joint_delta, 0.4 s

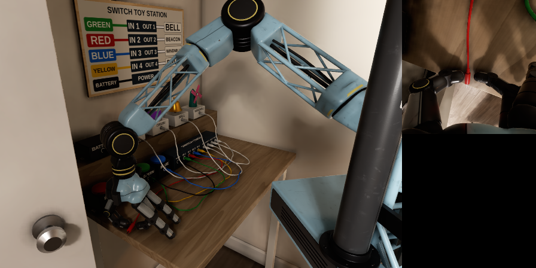R joints -31 55 52 106 -56 52 -138, 295 591 3, -2 -4 -100, -35 -94 4, 18, tips 0 -22 157, 30 124 157, 0 20 160, -30 125 157. Torso joints 439. Base. Camera -346 504 528, 92 -17 -35, -18 -98 0

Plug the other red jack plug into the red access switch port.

R500499502498506507496491t500504501i500500501m500495500r500500500
